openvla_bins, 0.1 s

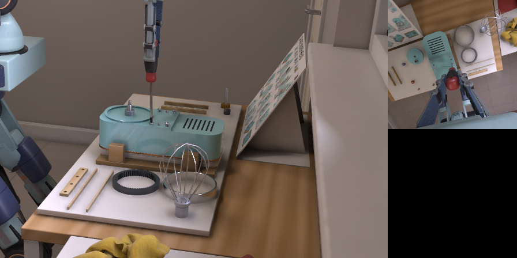R -95 -181 1428, -7 93 36, -20 34 -92, 31. Base. Camera 1366, 6 -93 -35

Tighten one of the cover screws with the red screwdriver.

128 128 128 130 98 117 40 128 128 128
